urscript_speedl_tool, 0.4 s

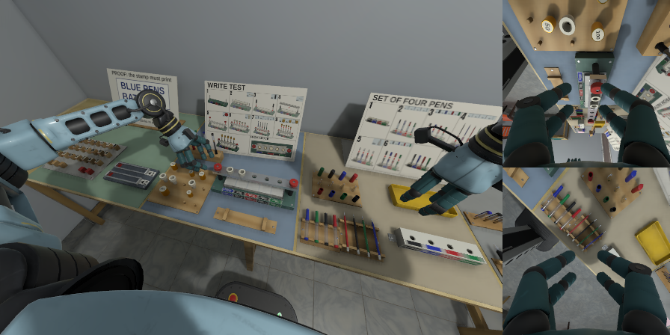R 356 309 177, 0 100 0, 82 0 57, 30, tips 19 -23 131, 19 23 131, -19 24 131, -19 -23 131. L -163 423 382, 49 86 -13, 25 0 97, 40, tips 19 28 131, 19 -28 131, -19 -27 131, -19 27 131. Base. Head 15 50. Camera 567, 0 77 64, 100 0 0

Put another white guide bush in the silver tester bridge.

speedl(in_tool([0.001, 0.000, 0.000, 0.00, 0.00, 0.00]), a=5) # right
rq_move(186) # right
set_thumb([0.000, 0.000, 0.000]) # right
set_index([0.000, 0.000, 0.000]) # right
set_middle([0.000, 0.000, 0.000]) # right
set_ring([0.000, 0.000, 0.000]) # right
speedl(in_tool([0.194, -0.041, -0.102, -0.01, -0.02, 0.00]), a=5) # left
rq_move(164) # left
set_thumb([0.000, 0.000, 0.000]) # left
set_index([0.000, 0.000, 0.000]) # left
set_middle([0.000, 0.000, 0.000]) # left
set_ring([0.000, 0.000, 0.000]) # left
set_base([0.000, 0.000, 0.000])
set_head([0.00, 0.00])
